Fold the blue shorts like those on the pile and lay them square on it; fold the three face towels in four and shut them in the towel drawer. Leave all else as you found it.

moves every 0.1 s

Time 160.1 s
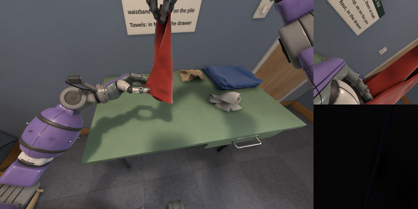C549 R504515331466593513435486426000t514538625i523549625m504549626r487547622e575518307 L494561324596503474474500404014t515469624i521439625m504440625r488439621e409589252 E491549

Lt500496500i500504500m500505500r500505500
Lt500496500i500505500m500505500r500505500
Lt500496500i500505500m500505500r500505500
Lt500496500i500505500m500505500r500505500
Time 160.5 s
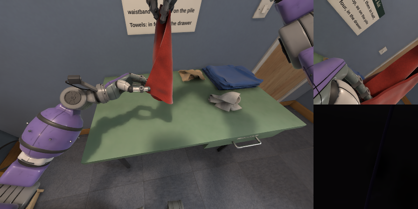C549 R504515331466593513435486426000t514538625i523549625m504549626r487547622e575518307 L494561324596503474474500404004t515464624i521444625m504446625r488445622e409589252 E491549

Lt500496500i500505500m500505500r500505500
Lt500495500i500506500m500506500r500505500
Lt500494500i500507499r500505500
Lt500495499i500507498
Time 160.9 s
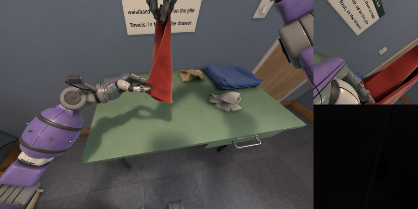C549 R504515331466593513435486426000t514538625i523549625m504549626r487547622e575518307 L494561324596503474474500404001t515464626i522447627m504450627r488451622e409589252 E491549

Lt500488497i499507498m501505498
Lt501481494i498511496m501507497
Lt502476491i498514494m501508495
hold
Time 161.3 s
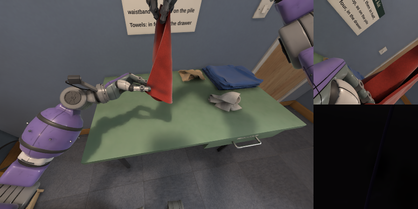C549 R504515331466593513435486426000t514538625i523549625m504549626r487547622e575518307 L494561324596503474474500404000t515464626i522448626m504451627r488453622e409589252 E491549

hold
Li497513495
hold
hold
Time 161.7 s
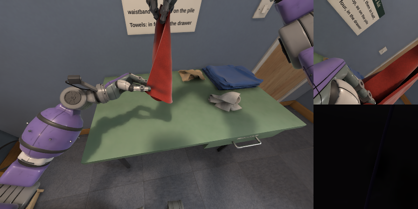C549 R504515331466593513435486426000t514538625i523549625m504549626r487547622e575518307 L494561324596503474474500404000t514463625i522448626m504451626r488453622e409589252 E491549

hold
hold
hold
hold
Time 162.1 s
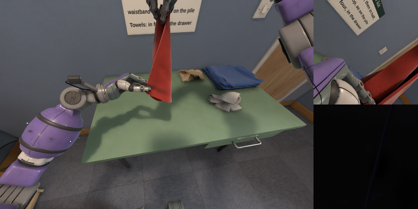C549 R504515331466593513435486426000t514538625i523549625m504549626r487547622e575518307 L494561324596503474474500404000t514463625i522448626m504451626r488453622e409589252 E491549

hold
hold
hold
hold
